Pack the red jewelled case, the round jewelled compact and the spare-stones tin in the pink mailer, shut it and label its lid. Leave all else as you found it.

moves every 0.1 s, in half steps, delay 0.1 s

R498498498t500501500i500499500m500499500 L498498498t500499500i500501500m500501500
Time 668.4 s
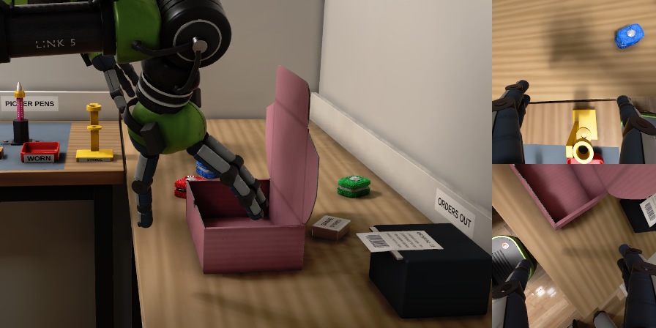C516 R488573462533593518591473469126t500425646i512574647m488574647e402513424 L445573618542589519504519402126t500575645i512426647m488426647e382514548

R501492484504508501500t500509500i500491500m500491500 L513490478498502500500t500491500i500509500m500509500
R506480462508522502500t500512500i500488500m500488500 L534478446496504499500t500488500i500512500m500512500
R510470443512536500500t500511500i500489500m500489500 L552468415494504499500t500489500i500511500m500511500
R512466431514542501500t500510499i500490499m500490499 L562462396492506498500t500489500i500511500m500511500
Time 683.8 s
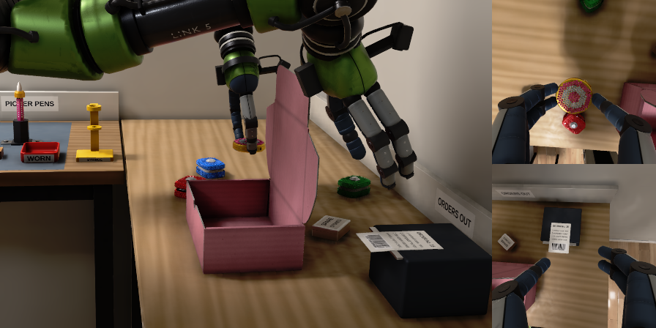C516 R537551451543589515532500405071t500455646i512544647m488544647e434518433 L501576564515599505513503401049t500534645i512468646m488469647e410519548

L453492360503526492500
L467492356501524496500
L485492354502522501500
L500492353500522506500
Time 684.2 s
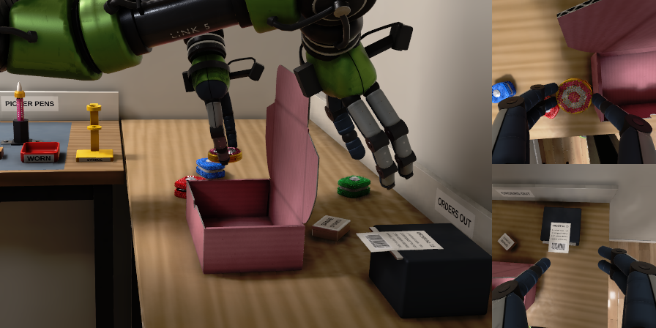C516 R537551451543589515532500405071t500455646i512544647m488544647e434518433 L493575545521598505499505400049t500534645i512468646m488469647e396520543

L515500352500522513500
L525512360498520516500
L526542386498516516500
L521570418498512512500
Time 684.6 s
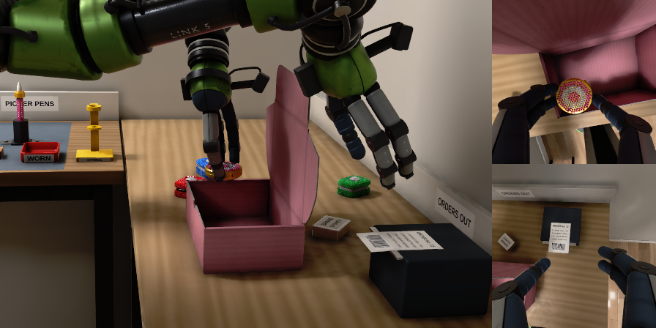C516 R537551451543589515532500405071t500455646i512544647m488544647e434518433 L494575519516599503485506401049t500534645i512468646m488469647e402520542

L511584453
L504582478
L498570493
L498556499
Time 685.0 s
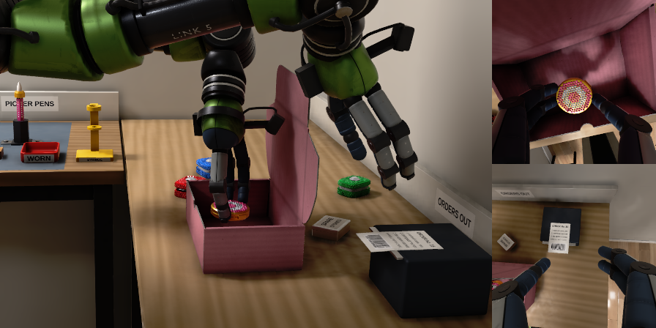C516 R537552451543589515532501405071t500455646i512544647m488544647e434518433 L497587508511599502479504402049t500534645i512468646m488469647e410519540

L497540501
L499526502
hold
hold
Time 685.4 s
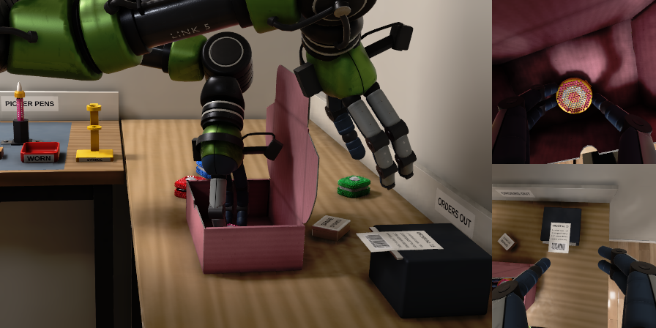C516 R537552451543589515532500405071t500455646i512544647m488544647e434518433 L497595508511599502479504402049t500534645i512468646m488469647e412518539

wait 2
Lt500494499i500505499m500505499
Lt500499500i500501500m500500501
Lt500502500i500498500m500498500
Lt500503500i500497500m500497500
Lt500504500i500496500m500496499
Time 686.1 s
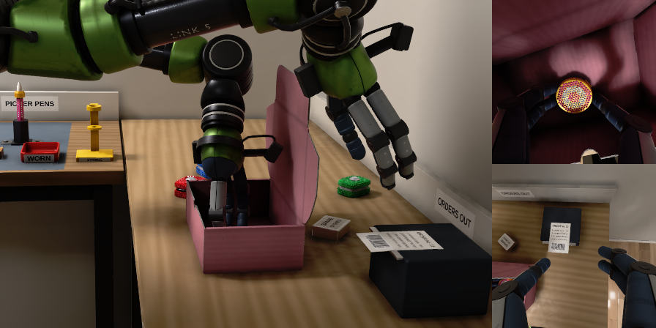C516 R537552451543589515532501405071t500455646i512544647m488544647e434518433 L497596508511599501479504402051t500535645i512467646m488467647e412518540

Lt500509500i500492500m500491500
Lt500516500i500487500m500487500
L498500499t500517500m500489500
Lt500515499
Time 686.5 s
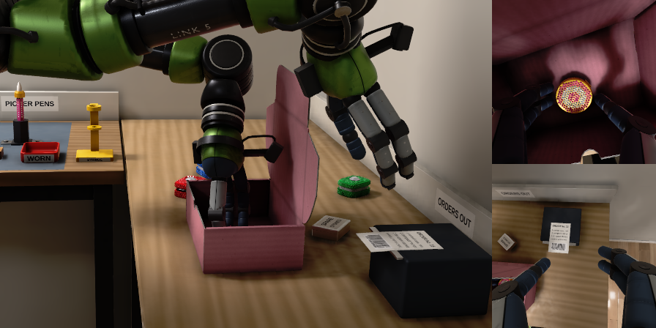C516 R537552451543589515532500405071t500455646i512544647m488544647e434518433 L497596508511599501479504402066t500542645i512460647m488459647e412518540

hold
L498500499
Lt500497500
L497492501t500493501
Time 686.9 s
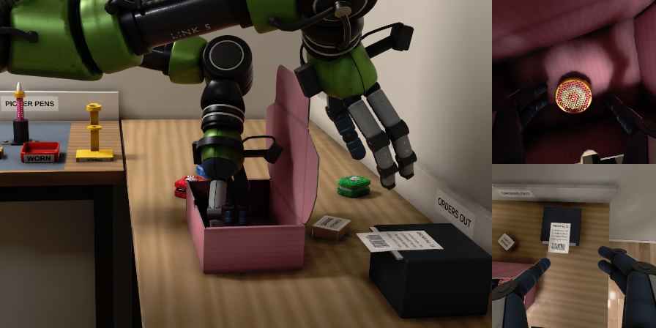C516 R537552451543589515532501405071t500455646i512544647m488544647e434518433 L497596508511599502479504402087t500557645i512453646m488453647e412518539

L497478501t500492501
L497458501
L498434499
L498410499
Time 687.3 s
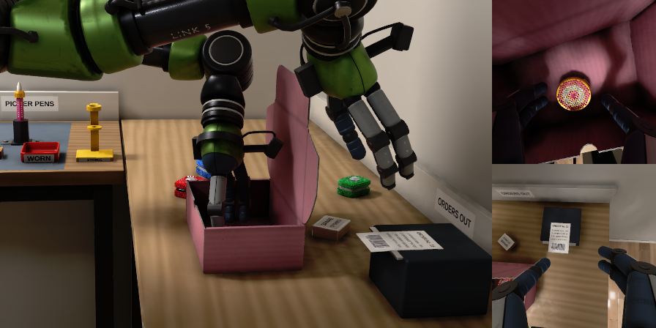C516 R537552451543589515532501405071t500455646i512544647m488544647e434518433 L497593508511599502479504402080t500550645i512453646m488453647e411518540

L496390499499502497500
L496374499500504494500
L496364499500506487500
L494360498501508481500
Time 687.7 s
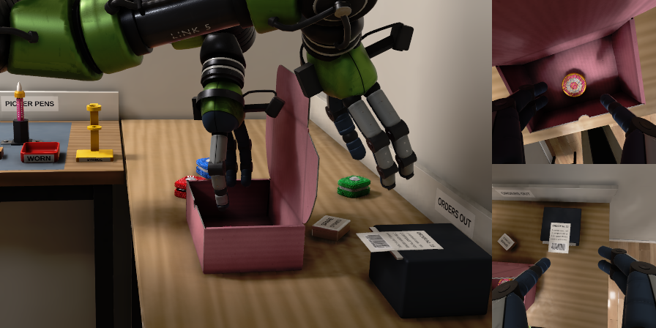C516 R537552451543589515532501405071t500455646i512544647m488544647e434518433 L497577507513599501479504402079t500549646i512453646m488453647e408519540

L492360497500510477500
L497360497499512472500
L504360499498514470500
L523368506498514471500
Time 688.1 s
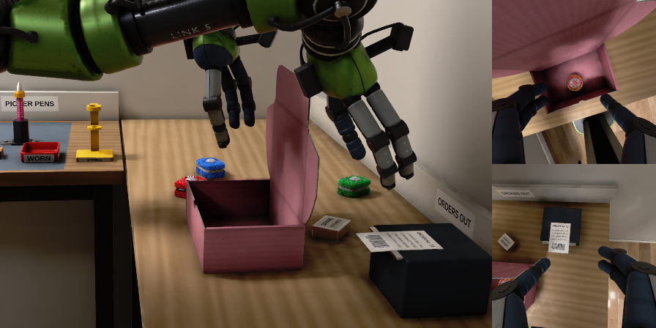C516 R537552451543589515532501405071t500455646i512544647m488544647e434518433 L497554507525597500474507404079t500549646i512453646m488453647e405519541

L548382515495512479500
L577404528491510488500
L602430537487510500500
L617460547487508508500
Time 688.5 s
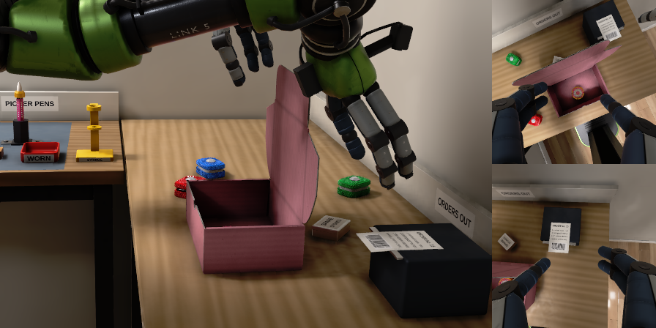C516 R537551451543589515532500405071t500455646i512544647m488544647e434518433 L503534508537593495468508405079t500549646i512453646m488453647e411518540

L625488549486506514500
L620518550489504517500
L609550546492506516500
L584582537496508511500
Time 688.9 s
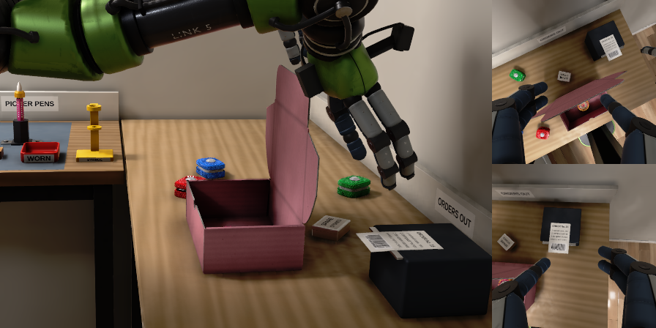C516 R537552451543589515532500405071t500455646i512544647m488544647e434518433 L521531515532594488465500406079t500549646i512453646m488453647e433512542

L559608526498508506500
L531626515502508501500
L510636508505508498500
L499638502506508496500
